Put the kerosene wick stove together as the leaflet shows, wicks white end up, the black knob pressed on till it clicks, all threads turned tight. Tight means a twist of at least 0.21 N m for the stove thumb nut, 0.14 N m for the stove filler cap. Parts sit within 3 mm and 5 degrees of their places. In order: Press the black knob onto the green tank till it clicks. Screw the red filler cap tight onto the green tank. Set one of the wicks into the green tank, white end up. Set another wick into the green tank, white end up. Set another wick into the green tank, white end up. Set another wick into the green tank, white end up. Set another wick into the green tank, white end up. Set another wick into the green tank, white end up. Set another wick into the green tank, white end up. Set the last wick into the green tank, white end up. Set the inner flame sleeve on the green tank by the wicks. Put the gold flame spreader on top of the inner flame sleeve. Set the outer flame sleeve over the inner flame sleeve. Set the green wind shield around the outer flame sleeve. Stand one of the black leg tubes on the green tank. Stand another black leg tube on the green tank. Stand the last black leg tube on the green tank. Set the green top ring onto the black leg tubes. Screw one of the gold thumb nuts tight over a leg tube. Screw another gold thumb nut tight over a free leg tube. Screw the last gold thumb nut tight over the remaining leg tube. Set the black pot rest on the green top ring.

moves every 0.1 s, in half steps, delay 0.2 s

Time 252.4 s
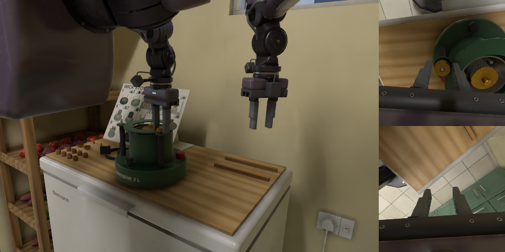C515 R551544417499600500593501536039e558456346 L481554439500600499423500563037e416454456

L496498500500384500500e501510502
L497500499500384500500e504500499
L497498499500382500500e506500498
L497498499500382500500e504502499
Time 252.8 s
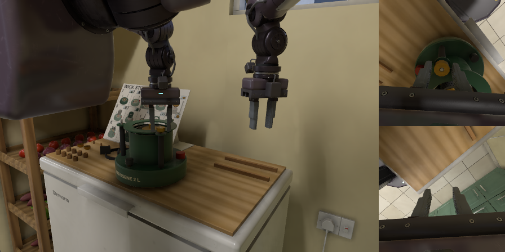C515 R551545417499600500593501536039e558456346 L481554439500600500402500479037e415458458

L497500499500382500500e501508502
L497498499500382500500e504500499
L497498499500384500500e502498499
L497500497500384500500e502500499
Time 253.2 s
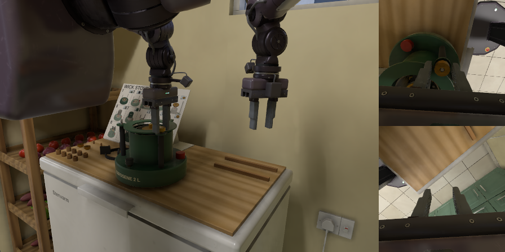C515 R551544417499600500593501536039e558456346 L481554439500600500455500410037e415459458

L497500497500390500500
L497498499500432500500
L496498500500476500500
hold
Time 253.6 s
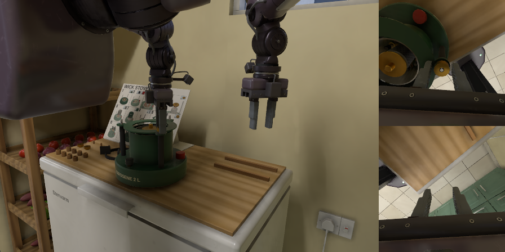C515 R551544417499600500593501536039e558456346 L481554439500600500540500408037e415459458

hold
hold
hold
L497500499500502500477
L497500499500510500500
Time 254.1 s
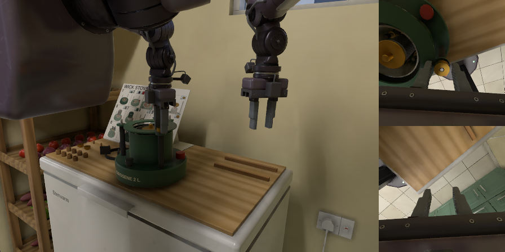C515 R551544417499600500593501536039e558456346 L481554439500600500549500413037e414460459

L497498499500548500500
L497498499501588497500e505476491
L497498499501604497500
L497498499500608500500
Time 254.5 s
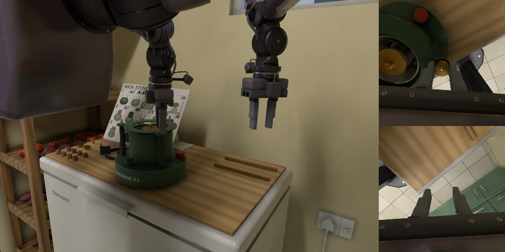C515 R551544417499600500593501536039e558456346 L481554439500600500525500403026e415459458

L497498499500608500500e511470485
L497498499500608500500
L497498499500608500500
L497498499500610500500e512470480
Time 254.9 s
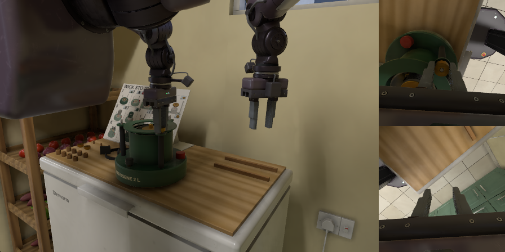C515 R551544417499600500593501536039e558456346 L481554439500600500447500415025e416453456

L497498499500610500500
L497498499500608500500
L497498499500608500500e515470477
L498498501500608500500
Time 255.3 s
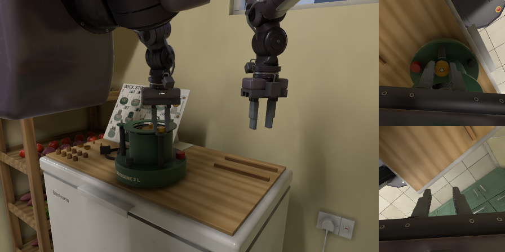C515 R551544417499600500593501536039e558456346 L481555439500600500401500483025e418446452

L498498501500608500500
L498498501500608500500e514472471
L498498501500608500500
L498498501500608500500e510486483
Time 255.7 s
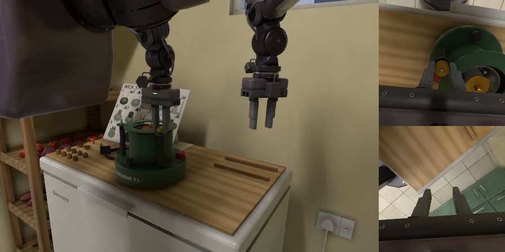C515 R551544417499600500593501536039e558455346 L481555439500600500421500561025e420440447

L498498501500608500500e507494491
L497498499500608500500e505498496
L497498499500608500500e503504501
L499498498500608500500e501506504
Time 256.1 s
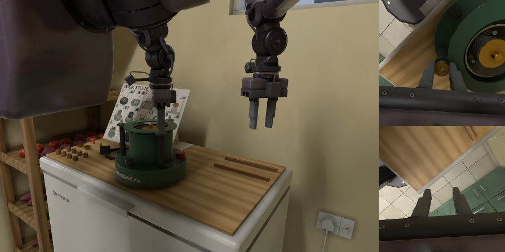C515 R551544417499600500593501536039e557456346 L481555439500600500491500600025e422435443

L499498498500608500500e503504501
L499498498500608500500e504502499
L497498499500608500500e504502499
L497498499500608500500e504502499
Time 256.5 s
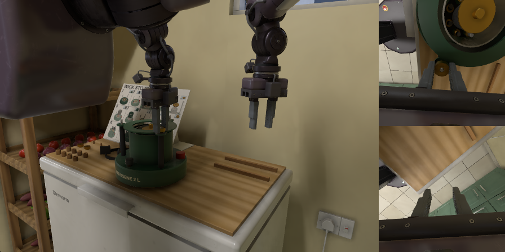C515 R551544417499600500593501536039e558456346 L481555439500600500567500574025e422435443

L497498499500610500500e504502499
L497498499500602500500
L497498499500562500500
L497498499500522500500
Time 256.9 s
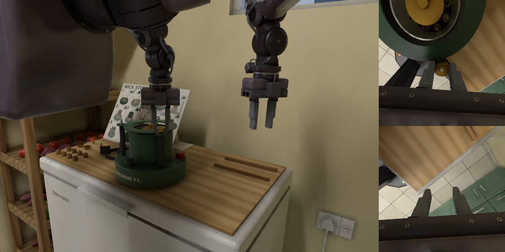C515 R551544417499600500593501536039e558456346 L481555439500600500599500511025e422435442

hold
hold
L497498499500498500512
L497498499500496500500
hold
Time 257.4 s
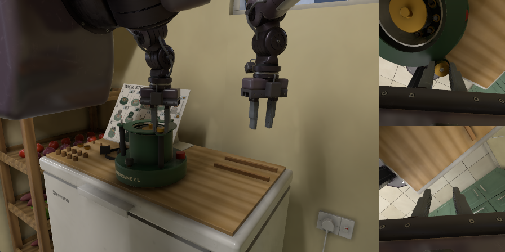C515 R551544417499600500593501536039e558456346 L481555439500600500598500482025e423434440

L497498499500490500500
L497500499500448500500
L497500499500404500500
L495500498500386500500
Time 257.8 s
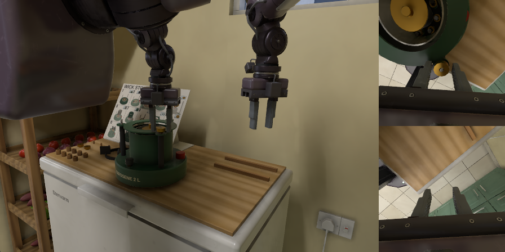C515 R551544417499600500593501536039e558456346 L481555439500600500599500487037e423434441

L496498500500384500500
L497498499500384500500
L497498497500382500500
L497500497502382499500
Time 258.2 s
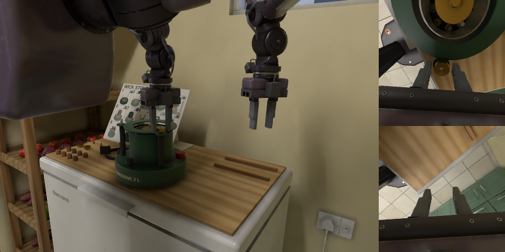C515 R551544417499600500593501536039e558456346 L481555439500600500579500562037e420440448

L497500499502384499500e495532519
L497498499500384500500
L497498499500382500500
L497500499500382500500
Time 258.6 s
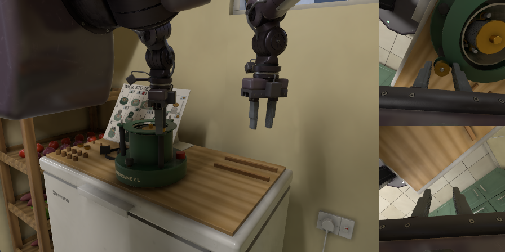C515 R551544417499600500593501536039e558456346 L481555439500600500501500600037e417448453

L497500499500384500500e496530512
L497498499502384499500
L497498497502382499500
L497500497500382500500e500514504
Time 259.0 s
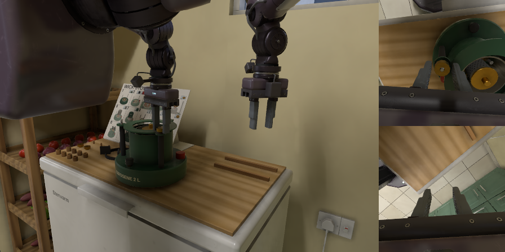C515 R551545417499600500593501536039e558456346 L481555439500600500422500563037e415455457

L497500499500384500500e504502499
L498498501500382500500e502498499
L497498499500382500500e502500499
L497498499500382500500e502500499
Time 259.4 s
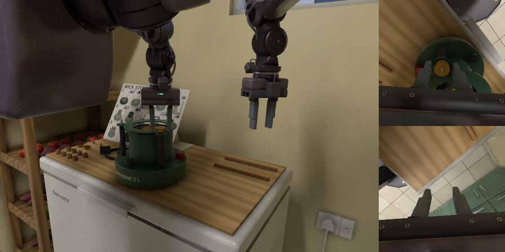C515 R551544417499600500593501536039e558456346 L481555439500600500402500479037e415459458

L497500497500384500500e504502499
L496498500500384500500e502500499
L496498500500382500500e502500499
L497498499500382500500e504502499
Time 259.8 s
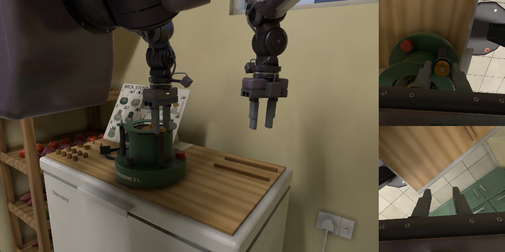C515 R551544417499600500593501536039e558456346 L481555439500600500456500410037e415458458

L497500499500390500500
L497500499500432500500
hold
hold
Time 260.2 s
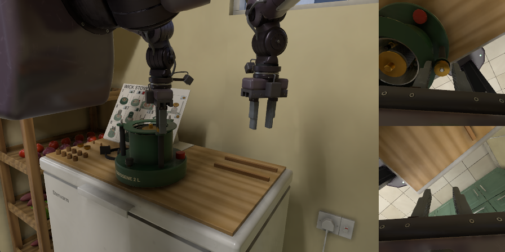C515 R551544417499600500593501536039e558456346 L481555439500600500540500409037e415460458

L497498497500500500500
hold
hold
L496498500500502500477
L496498500500510500500
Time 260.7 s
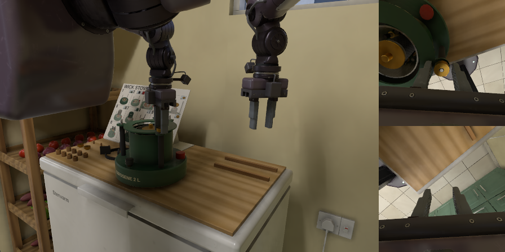C515 R551544417499600500593501536039e558456346 L481555439500600500550500413037e415461459

L497498499502548499500e506482493
L497500499502588499500
L497498499500604500500
L497500499500606500500e508472488
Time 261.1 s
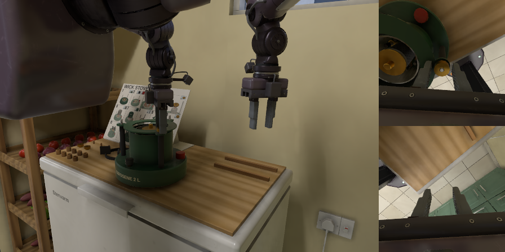C515 R551544417499600500593501536039e558456346 L481555439500600500526500403033e415459458

L497500499500608500500
L496500500500608500500
L496500500500608500500e509472484
L496500500500608500500
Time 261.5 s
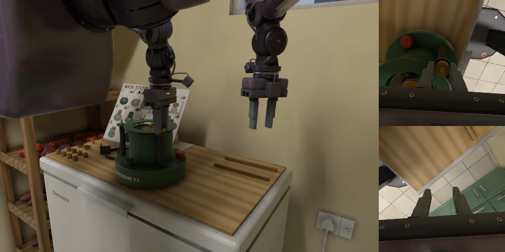C515 R551544417499600500593501536039e558455346 L481555439500600500447500415027e416453456

L497500499500610500500e513468478
L497500499500610500500
L498500501500608500500
L498500501500608500500
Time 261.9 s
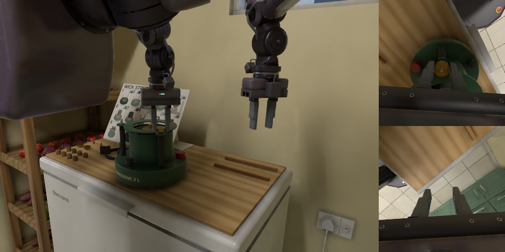C515 R551544417499600500593501536039e558456346 L481555439500600500402500482027e418446452

L498500501500608500500e517470472
L498500501502608499500
L498500501502608499500
L498500501502608499500e510488483
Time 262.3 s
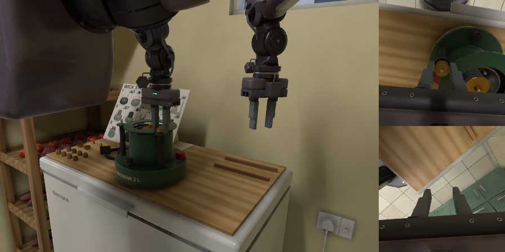C515 R551544417499600500593501536039e557456346 L481555439500600499414500552027e420439447

L498500501500608500500e507500495
L498500501500608500500e504502499
L500500500500608500500e504502499
L499500498500608500500e504504500
